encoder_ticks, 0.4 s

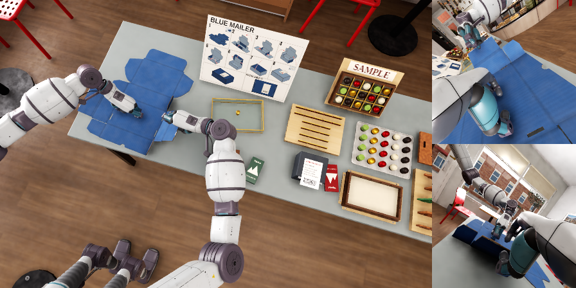R joints 50 37 -32 80 112 -66 -76, 718 -149 893, 8 54 -84, 13 83 54, 14, tips 25 34 132, 26 81 133, 9 54 90. L joints 65 27 -55 71 87 -72 -69, 739 78 802, 0 -3 -100, 7 100 -3, 25, tips 24 -27 133, 25 -90 135, 8 -55 93. Torso joints 519. Base. Camera 377 -411 1936, 29 6 -96, 29 -96 2
2613,2465,1682,2956,3318,1298,1182,14,25,34,132,26,81,133,9,54,90,2792,2361,1427,2853,3039,1230,1268,25,24,-27,133,25,-90,135,8,-55,93,519,0,0,2048

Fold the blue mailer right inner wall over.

2598,2458,1714,2936,3363,1280,1140,12,23,33,133,26,84,135,9,54,93,2789,2357,1424,2844,3035,1234,1265,31,24,-25,134,23,-97,138,8,-55,93,518,0,0,2048
